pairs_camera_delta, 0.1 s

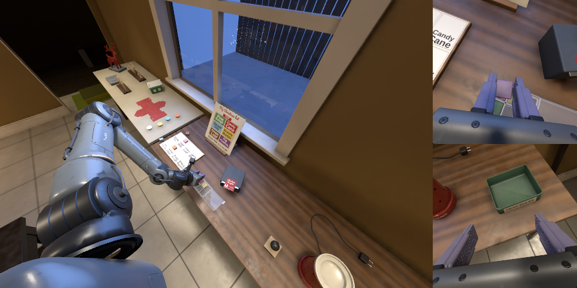R 387 686 344, 61 18 77, 50 67 -55, 94. L -93 176 823, 38 9 92, 81 45 -37, 28. Base. Head 59 51. Camera 838, 0 -64 -77

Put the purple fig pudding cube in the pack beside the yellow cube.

R: position x=+0 y=+0 z=+0 | L: position x=+30 y=+35 z=-14 rotation rx=+0.0 ry=+6.0 rz=+7.3 grip=-3 | base forward=+0 left=+0 turn_left=+0.0
